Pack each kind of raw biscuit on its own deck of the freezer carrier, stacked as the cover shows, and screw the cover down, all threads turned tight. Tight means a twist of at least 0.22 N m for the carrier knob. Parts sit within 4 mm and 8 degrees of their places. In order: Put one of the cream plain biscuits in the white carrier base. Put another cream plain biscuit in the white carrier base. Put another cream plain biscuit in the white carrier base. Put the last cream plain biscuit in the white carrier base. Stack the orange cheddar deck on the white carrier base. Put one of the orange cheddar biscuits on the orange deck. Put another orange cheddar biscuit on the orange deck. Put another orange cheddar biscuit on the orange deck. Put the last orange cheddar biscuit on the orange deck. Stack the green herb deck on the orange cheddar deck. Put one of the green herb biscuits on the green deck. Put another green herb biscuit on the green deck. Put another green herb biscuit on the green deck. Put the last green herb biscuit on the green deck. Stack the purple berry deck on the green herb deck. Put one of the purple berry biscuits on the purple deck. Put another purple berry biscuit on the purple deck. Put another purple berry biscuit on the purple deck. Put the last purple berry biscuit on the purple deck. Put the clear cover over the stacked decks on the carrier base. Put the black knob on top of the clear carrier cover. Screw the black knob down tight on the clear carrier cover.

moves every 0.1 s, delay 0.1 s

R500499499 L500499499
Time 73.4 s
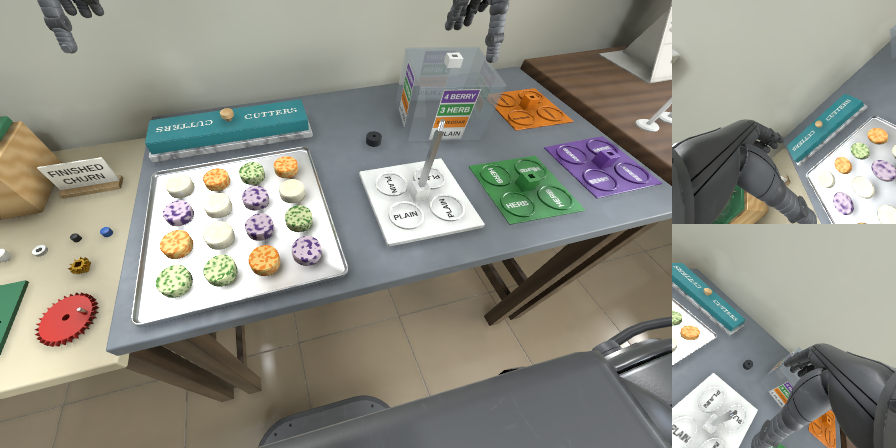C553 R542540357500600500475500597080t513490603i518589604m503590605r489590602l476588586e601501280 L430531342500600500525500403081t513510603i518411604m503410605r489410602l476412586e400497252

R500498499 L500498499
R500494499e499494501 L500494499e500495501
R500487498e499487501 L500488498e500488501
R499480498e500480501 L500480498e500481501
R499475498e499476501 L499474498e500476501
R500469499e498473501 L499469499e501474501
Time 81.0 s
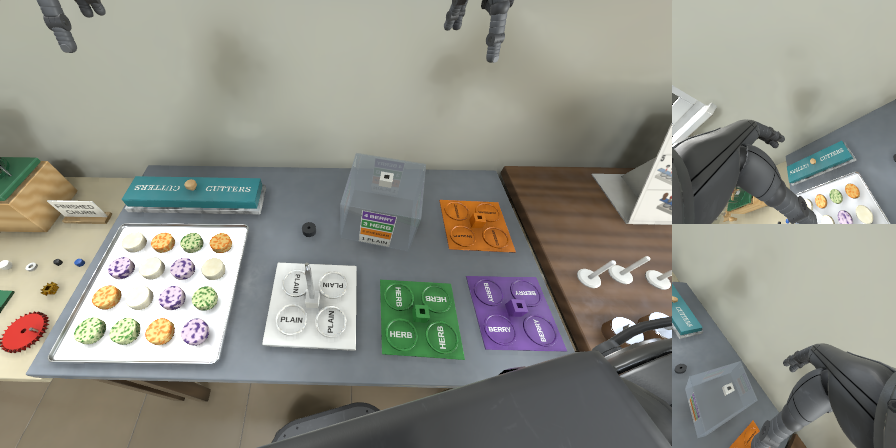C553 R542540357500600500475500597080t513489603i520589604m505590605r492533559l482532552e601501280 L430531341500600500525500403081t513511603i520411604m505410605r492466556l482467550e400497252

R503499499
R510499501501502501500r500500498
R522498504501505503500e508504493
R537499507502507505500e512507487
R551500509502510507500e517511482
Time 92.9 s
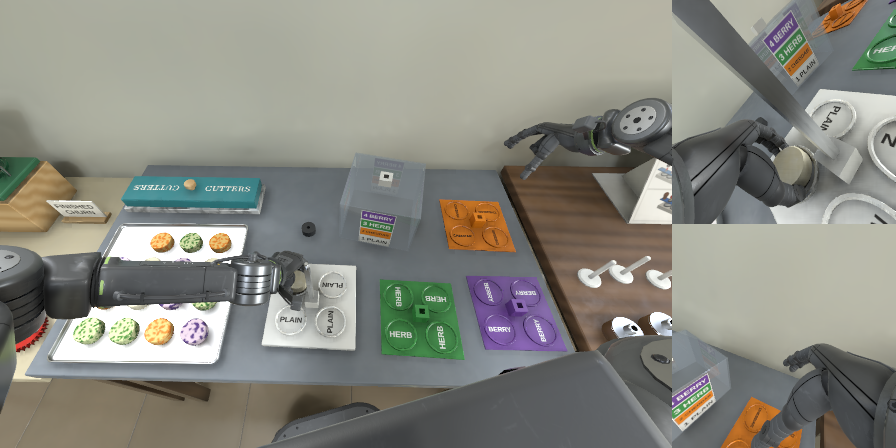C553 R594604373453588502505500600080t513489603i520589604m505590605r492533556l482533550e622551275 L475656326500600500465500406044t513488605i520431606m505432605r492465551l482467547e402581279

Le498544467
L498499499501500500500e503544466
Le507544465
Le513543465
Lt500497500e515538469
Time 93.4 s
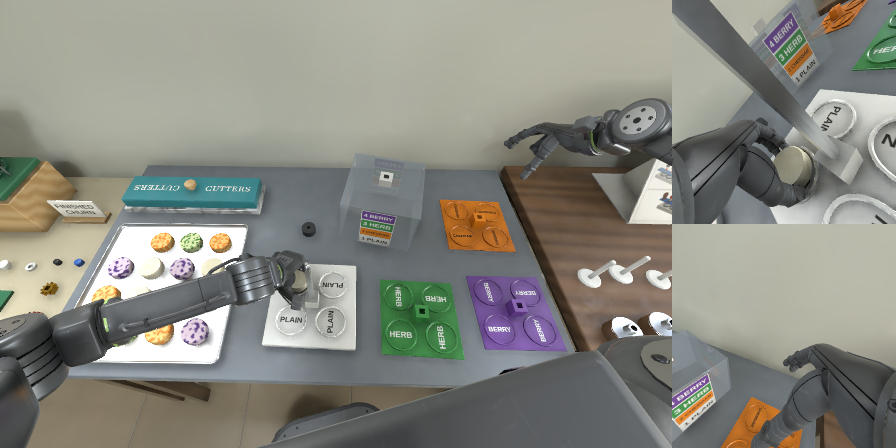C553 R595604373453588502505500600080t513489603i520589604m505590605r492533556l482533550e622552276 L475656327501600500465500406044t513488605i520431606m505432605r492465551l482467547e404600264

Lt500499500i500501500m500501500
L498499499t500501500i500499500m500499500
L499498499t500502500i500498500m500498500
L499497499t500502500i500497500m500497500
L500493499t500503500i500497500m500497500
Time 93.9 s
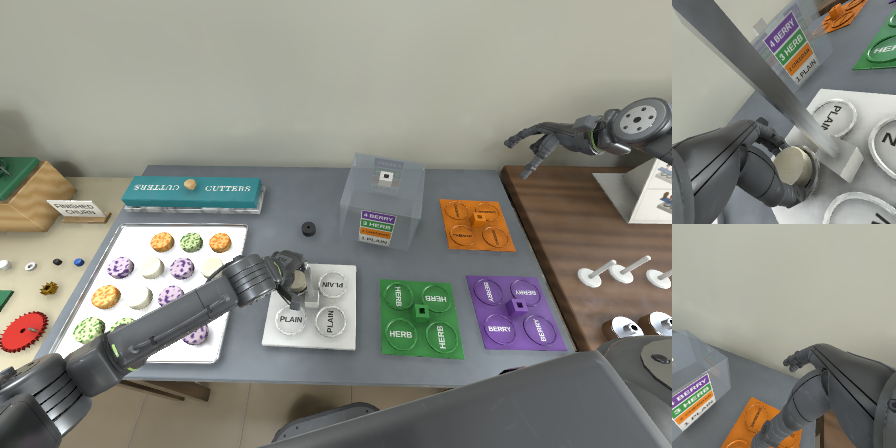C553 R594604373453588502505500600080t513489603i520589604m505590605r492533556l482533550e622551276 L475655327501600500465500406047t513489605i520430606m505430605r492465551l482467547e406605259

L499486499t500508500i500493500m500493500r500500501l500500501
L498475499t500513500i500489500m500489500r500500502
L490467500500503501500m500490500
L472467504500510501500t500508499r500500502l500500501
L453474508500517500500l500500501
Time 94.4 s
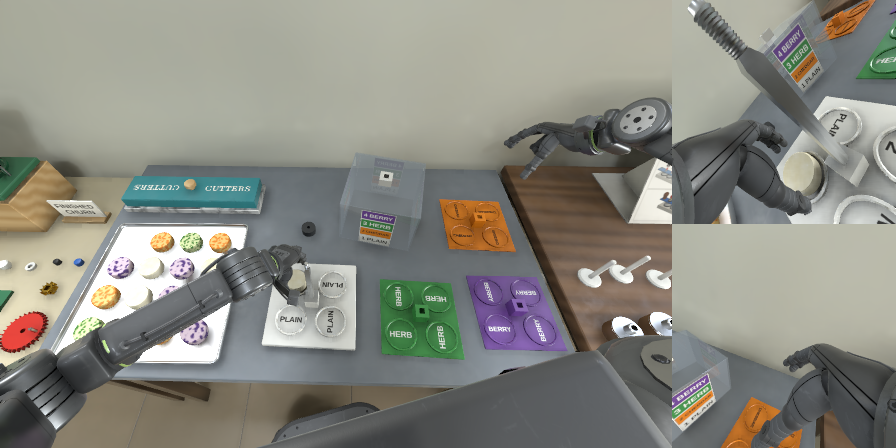C553 R594604373453588502505500600080t513489603i520589604m505590605r492533556l482533550e622551276 L473646327500600500463500407072t513502605i520418606m505419605r492465553l482467548e401601260

L438487510500524500500r500500502l500500501
L430497512500528500500l500500501
L427502513500530500500l500500501
L427504513500529500500r500501501
L430506513500527500500
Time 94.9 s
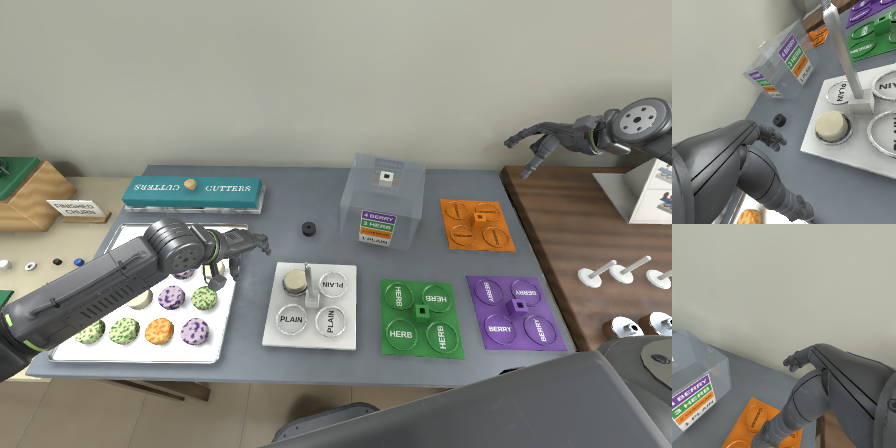C553 R595604373453588503505500600080t513489603i520589604m505590605r492533556l482533550e622551276 L446643332499600499431499428074t513504604i520417606m505418605r492465555l482467549e386584256

L438510511501523499500l501500501
L454517508501517499500
L472520504501511499500
L487516500
hold
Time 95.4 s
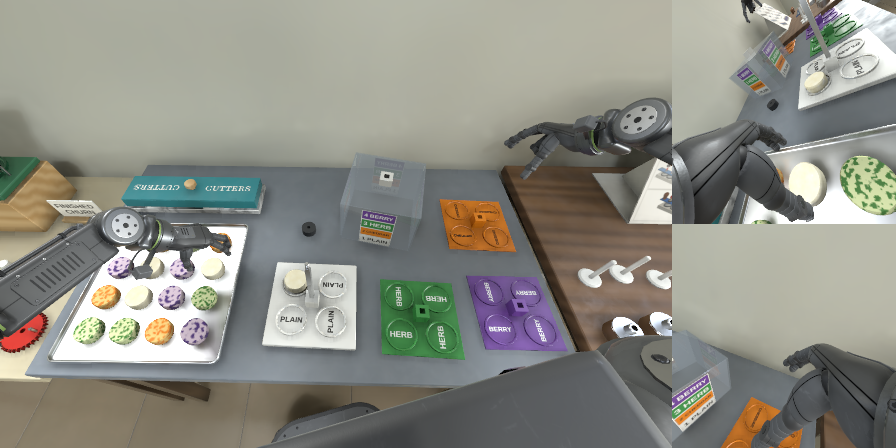C553 R595604373453588502505500600080t513489603i520589604m505590605r492533556l482533550e622551276 L425649336501600500413501450074t513504604i520417606m505418605r492466555l483467550e387585257

hold
hold
L500508499t500498500m500501500
L499515499t500494500i500504500m500505500
L499520499
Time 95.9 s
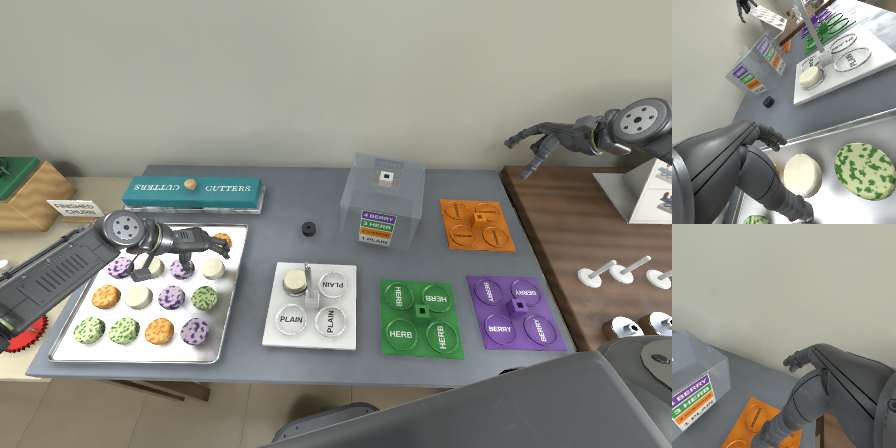C553 R595604373453588502505500600080t513489603i520589604m505590605r492533556l482533550e622551276 L424653336500600500413500451071t513502604i520418606m505419605r492466555l483467550e388586257

L500520499500500501500t500495500m500505500
L500513499t500495500i500503500m500505500
Lt500495500i500503500m500505500
Lt500495500i500503500m500505500
Lt500495500i500503500m500505500
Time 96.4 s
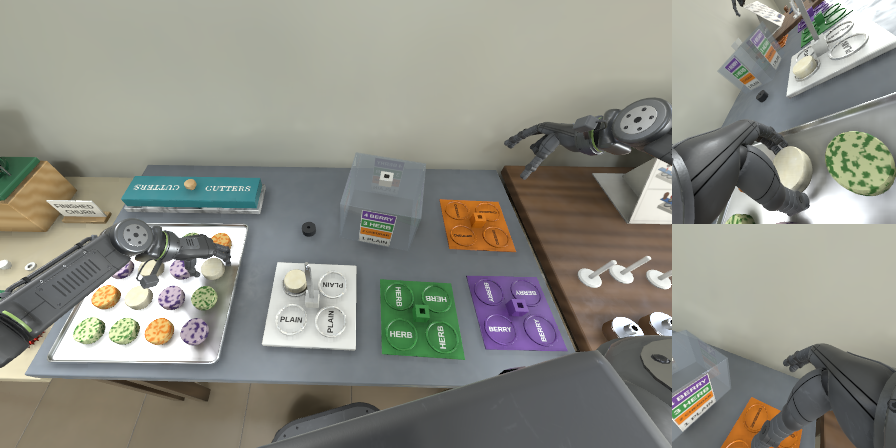C553 R595604373453588502505500600080t513489603i520589604m505590605r492533556l482533550e622551276 L424658336499600500413499451057t513494604i520424606m505427605r492466555l483467550e390589258

Lt500495500i500503500m500505500
L499500499t500495500i500503500m500505500
Lt500501500i500503500m500501500
Lt500501500i500504500
Lm500499500
Li500504500
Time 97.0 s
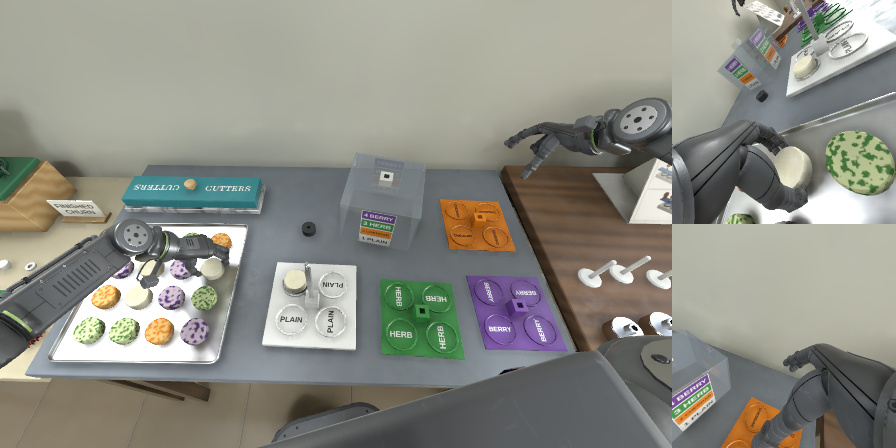C553 R595604373453588502505500600080t513489603i520589604m505590605r492533556l482533550e622551276 L424658336499600500413499451050t513493604i520430606m505430605r492466555l483467550e390589258

Li500504500
L500499499i500499500
L500497499t500494500i500501500m500503500r500500499l500500499
L500485499r500500498l500500498
L504472498500501500500r500500497
L518462496500504499500i500503500l500500498
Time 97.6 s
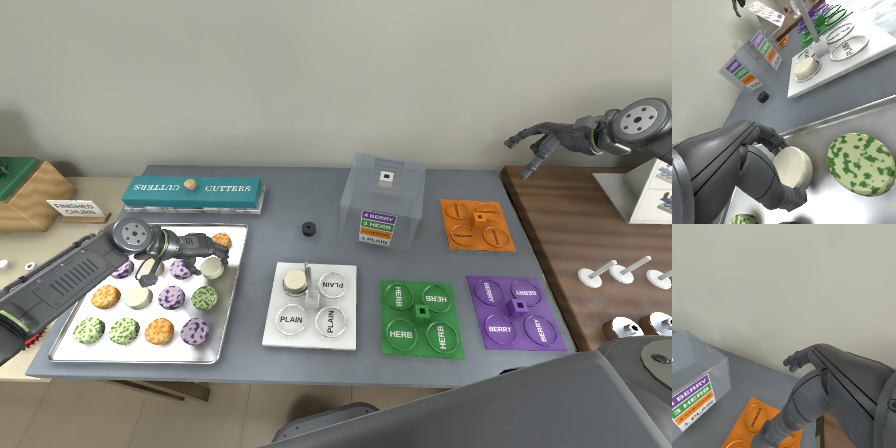C553 R595604373453588502505500600080t513489603i520589604m505590605r492533556l482533550e622551275 L424654336499600500413499451048t513491605i520430606m505431606r492466554l482467549e388587257

L535460493500508499500m500503500r500500498l500500498
L552471491500512500500
L563483490500515500500m500503499r500499499e513500520
L569493489499517500500e520504525
L571496489500518499500e525506528
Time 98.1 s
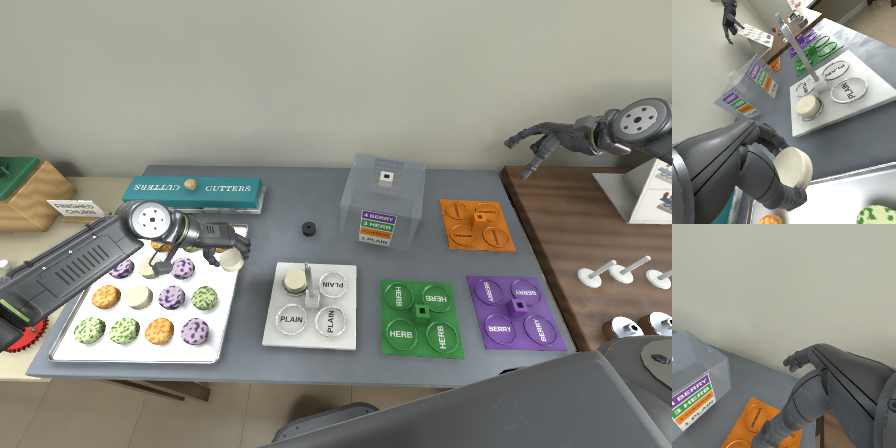C553 R595604373453588502505500600080t513489603i520589604m505590605r492533556l482533550e622552276 L446643333499600500406499467047t513491605i520431606m505432605r492466552l482467547e390585263

L571498488500519499500t500495500r499500499
L571498488500519499500
L570499488500519500500
L570499488500518500500
L569503488500516500500
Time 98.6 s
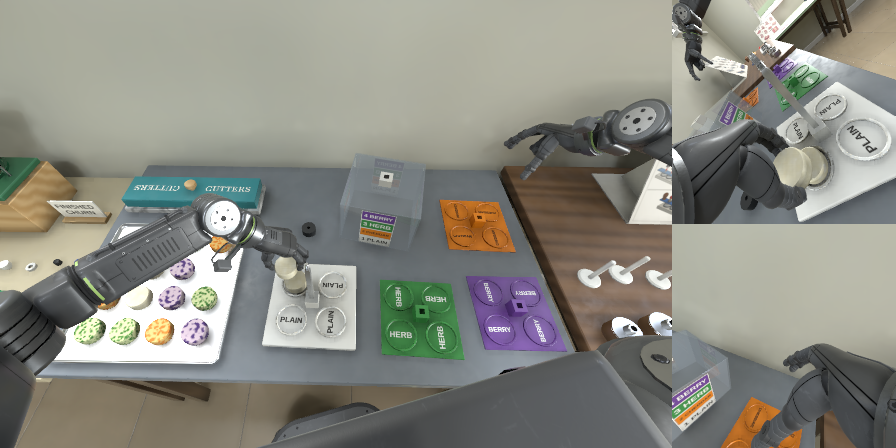C553 R595605373453588502505500600080t513489603i520589604m505590605r492533556l482533550e622551276 L478643328499600500400499495046t513490605i520431606m505432605r491466551l482467547e405589276

L564508489500514499500i500503500
L547517491500510499500e537509516
L528523494500506499500
L511519497
hold
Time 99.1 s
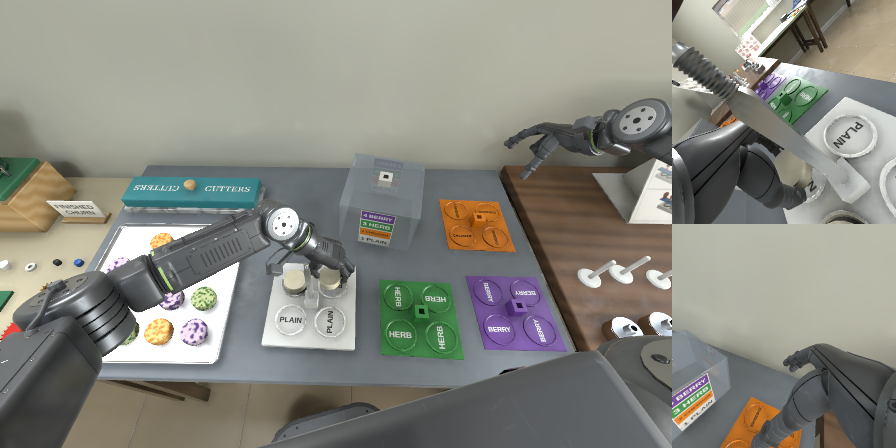C553 R594604373453588502505500600080t513489603i520589604m505590605r492533556l482533550e621551275 L496650326500600499400500510045t513490605i520432606m505432605r491466551l482467546e419593282

L500502499501500500500
hold
hold
L500506499
L499512499
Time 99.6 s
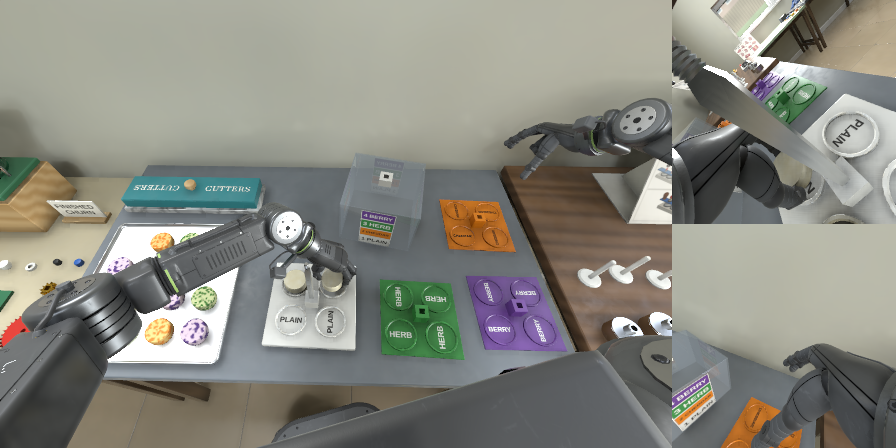C553 R594604373453588502505500600080t513489603i520589604m505590605r492533556l482533550e622551275 L497651326499600500400499510045t513489605i520432606m505432605r491466551l482467546e420594282

L499514499
L499511499
L499506499
hold
hold
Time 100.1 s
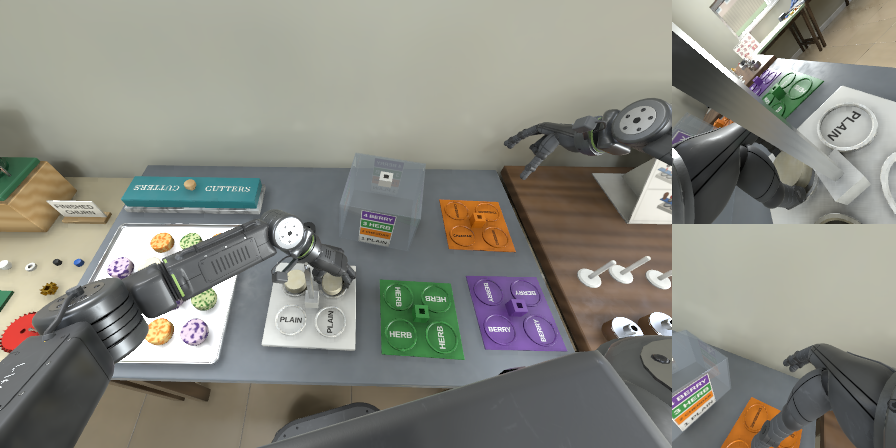C553 R594604373453588502505500600080t513489603i520589604m505590605r492533556l482533550e622551275 L497656326499600500400499510044t513489605i520433606m505432605r491466551l482467546e421595281

Lt501495499m500503500
hold
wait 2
Lt500498500m500501500
L500498499t499500500i500500501m500499500
Lt500501500i500499500
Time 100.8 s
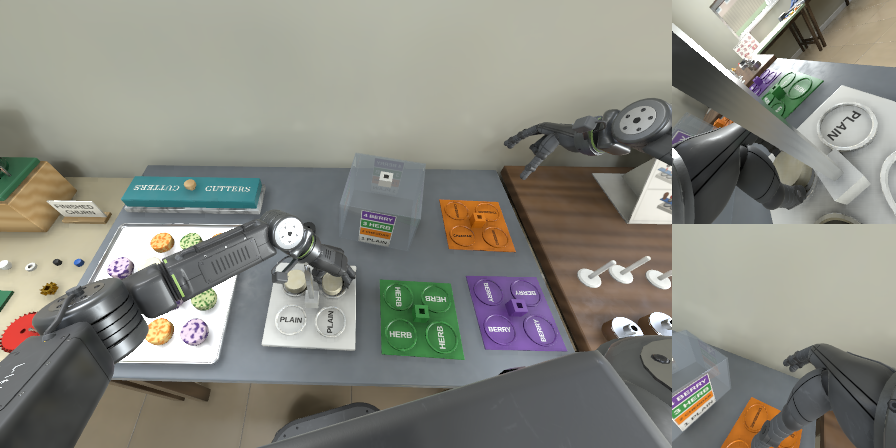C553 R594604373453588502505500600080t513489603i520589604m505590605r492533556l482533550e622551275 L497656326499600500400499510044t513489604i520433606m505433605r491466551l482467546e421595281

L499497499t500502500i500498500m500498500
L499494499t500503500i500497499m500497500
L499488499t500503500i500497500m500497500
L497476499t500508500i500492500m500492500r500500502l500500501
L491466499500499500500t500512500i500488500m500488500r500501502
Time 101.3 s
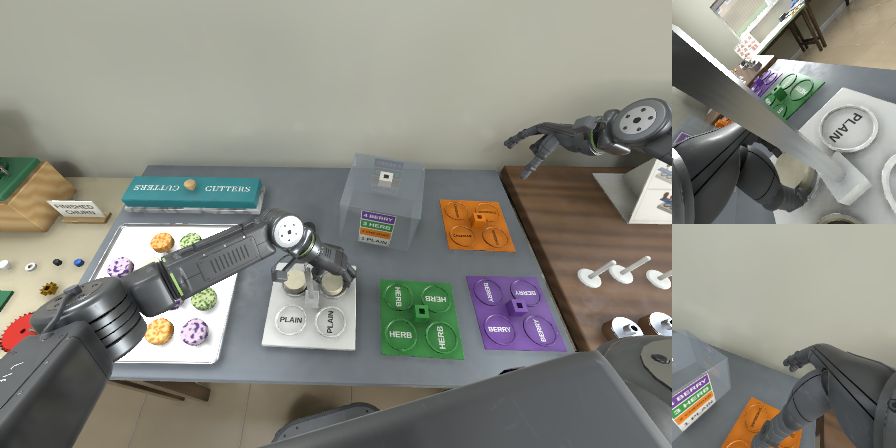C553 R594604373453588502505500600080t513489603i520589604m505590605r492533556l482533550e622551275 L497653326499600500400499510051t513492604i520429606m505429605r491466551l482467547e420594281

L472465501501496500500r500501502
L451471503501492500500i500494499r500500502l500500501
L435483504502489500500r500500502l500500501e452486478
L427493505502486500500m500499500l500500501
L424499506503485501500r500500502l501500501
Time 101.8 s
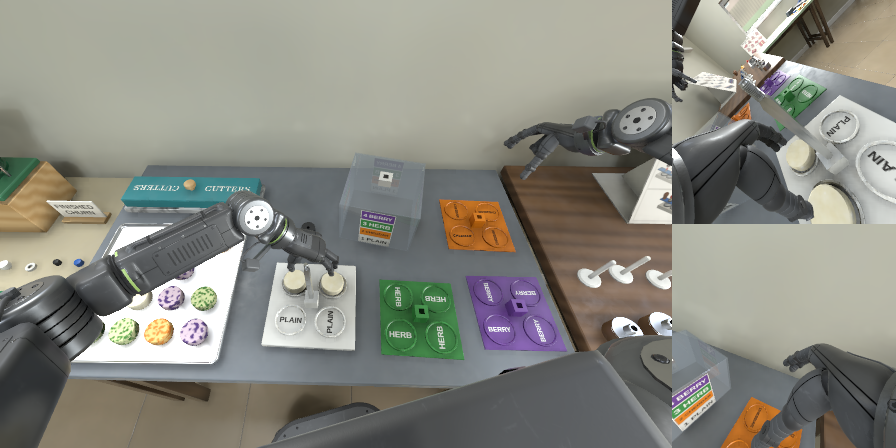C553 R594604373453588502505500600080t513489603i520589604m505590605r492533556l482533550e622551275 L480641327499600502400499499074t513504604i520418605m505418605r491466554l482467548e403588275

L423502506503484501500l501500501
L423502506503483501500
L424503506503483501500l500500501
L424502506503482501500e473488469
L423503506503482502500e477487472
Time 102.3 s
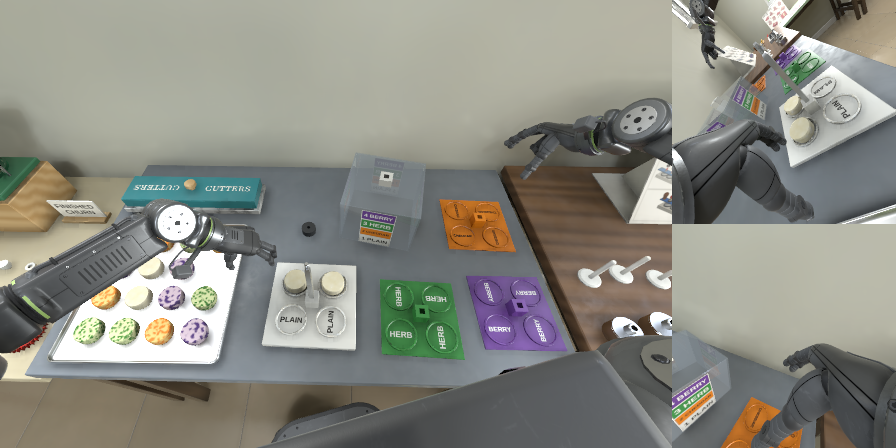C553 R595604373453588502505500600080t513489603i520589604m505590605r492533556l482533550e622551276 L446642330497600506403499475074t513504604i520417605m505418605r491466556l482467550e388584259

L423502506503482502500
L423502506503483501500
L424503505503484501500
L424503506503484501500
L425504506503485501500
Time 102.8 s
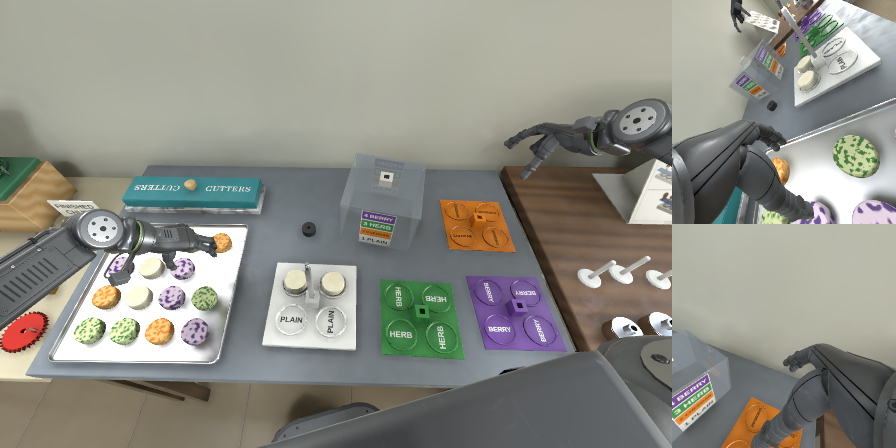C553 R595604373453588502505500600080t513489603i520589604m505590605r492533556l482533550e622552276 L413644334494599509413500450074t513504604i520417605m505418605r491466556l482467550e381580249

L428507505503487501500
L444515504502491501500
L462522502501494501500
L481518501
hold
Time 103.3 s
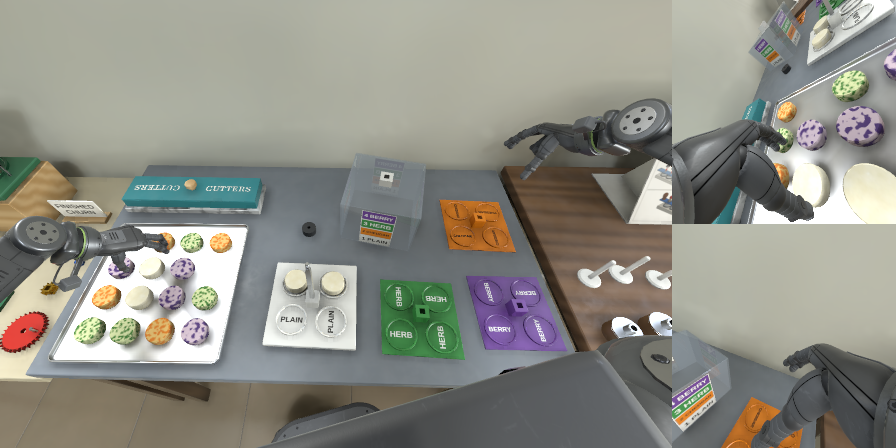C553 R595604373453588502505500600080t513489603i520589604m505590605r492533556l482533550e622552276 L388649336492599511422501437074t513504604i520417605m505418605r491466556l482467550e382583249

hold
hold
hold
L501508499t500494500i500506500m500505500e502501504
L501515499
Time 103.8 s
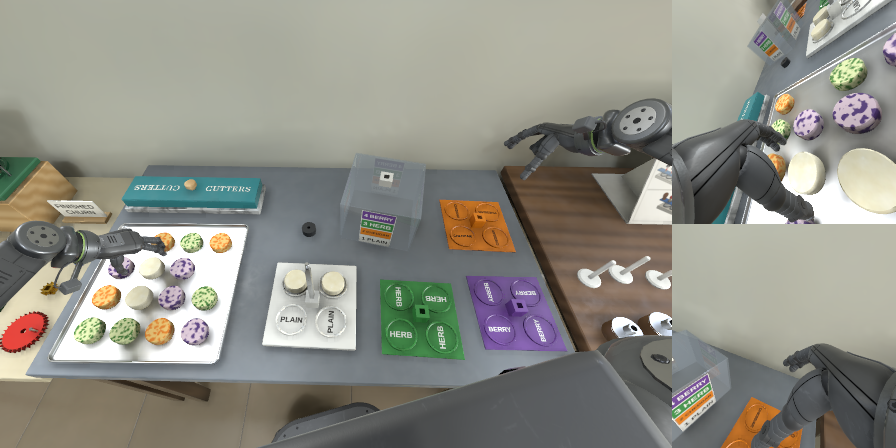C553 R595604373453588502505500600080t513489603i520589604m505590605r492533556l482533550e622552276 L387651336491599511422500437074t513504604i520417605m505418605r491466556l482467550e383583250

L500519499t500494500m500505500
L500519499500499501500t499494500i500505500m500505500
L500513499t499494500i500506500m500505500
Lt500494500i500506500m500505500
Lt500495500i500505500m500505500
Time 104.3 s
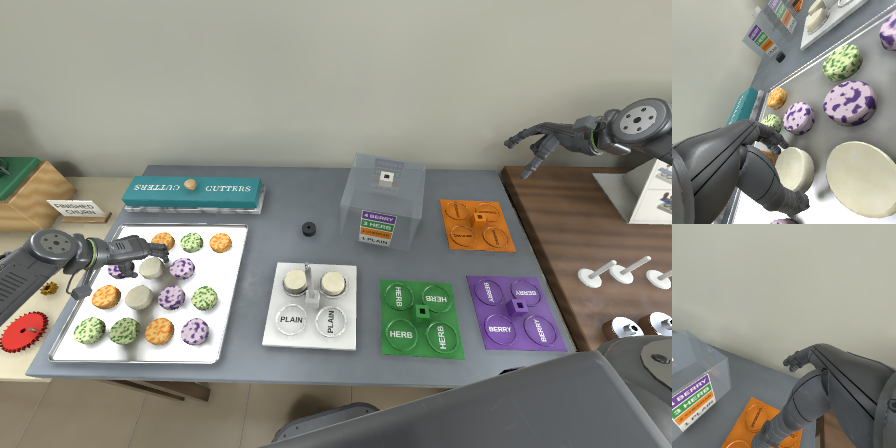C553 R595604373453588502505500600080t513489603i520589604m505590605r492533556l482533550e622551276 L387658336491599511423500436055t512494604i520427605m505426605r491466556l482467550e385586251

Lt500495500i500505500m500505500
Lt500495500i500505500m500505500
Lt500501500i499500500m500505500
Lt500498500i500501500m500501500
Lt500494500i500502500r500500498l501500499
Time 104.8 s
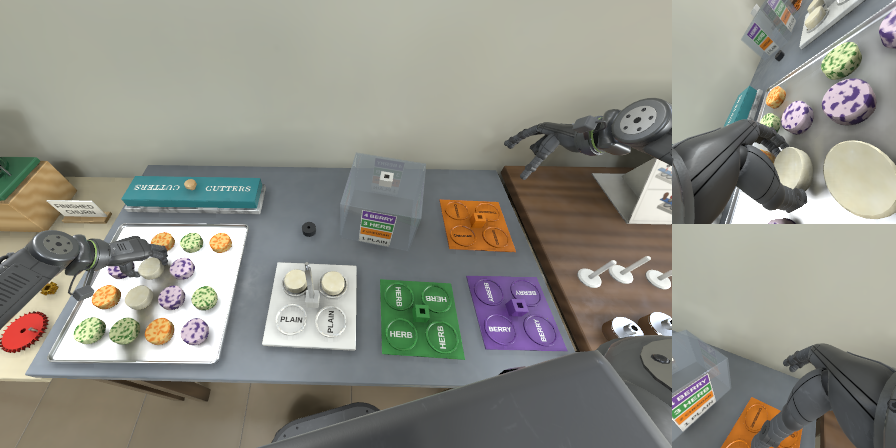C553 R595604373453588502505500600080t513489603i520589604m505590605r492533556l482533550e622551276 L387658336490599511423499436049t512492604i520430605m505432605r491466556l482467550e385586251

Ll501500498
L500497498i500503500m500501500r500500497
L501484498m500503500l500500498
L505469497500502500500m500503499r500500498
L520460492500508500500t501496500r500499498l500499499
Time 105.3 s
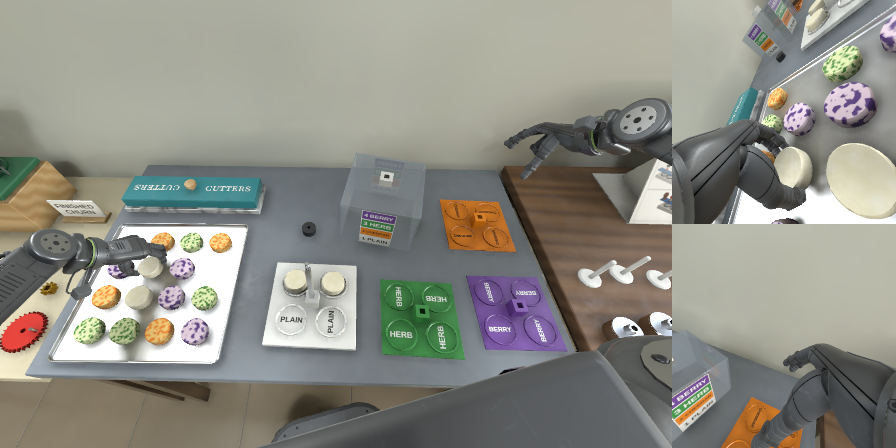C553 R595604373453588502505500600080t513489603i520589604m505590605r492533556l482533550e622551276 L387653336490599511423499437047t512490605i520431605m505431606r491467553l482467547e383584250

L538461485500516500500
L555473479500524499500
L565486475500529499500e497495497
L571495473500533499500
L572498473499535499500
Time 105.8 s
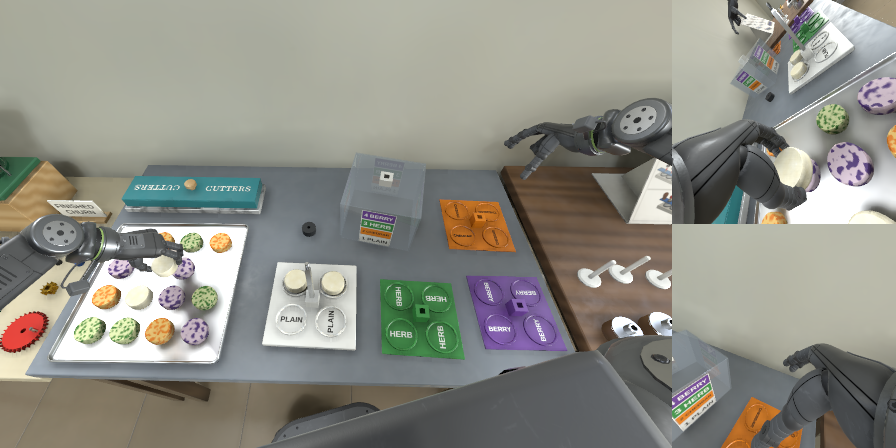C553 R595604373453588502505500600080t513489603i520589604m505590605r492533556l482533550e622552276 L410643328494599514406499466046t513490605i520431605m505432605r492466552l482466547e379579246

L573499472499537499500
L573499472499538499500
L573500472500538500500t500495500i499503500l500500499
L573500473500537500500e520512530
L573499473499536499500e524512533
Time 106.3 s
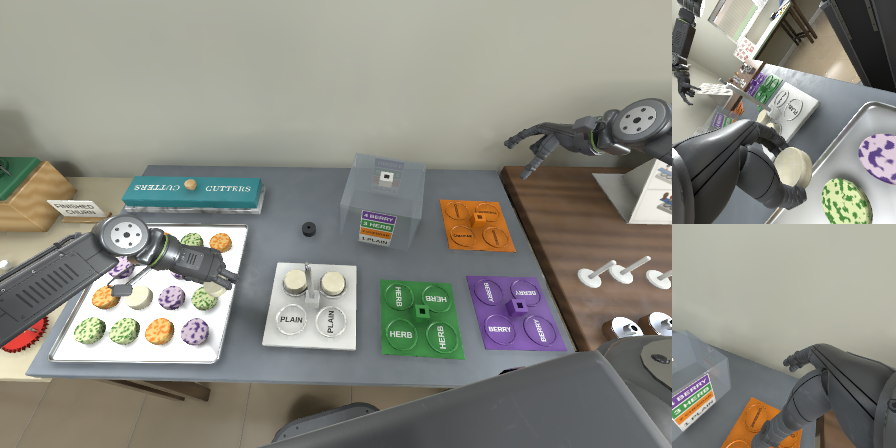C553 R595604373453588502505500600080t513489603i520589604m505590605r492533556l482533550e622552276 L442643317502599514402499521045t513489605i520432605m505432605r492466551l482466546e385584254

L572500474499534499500e529513535
L570503474499531499500e531508538
L565508475500527500500e533507537
L548517481500520500500e529509527
L529524488500512499500e523512515
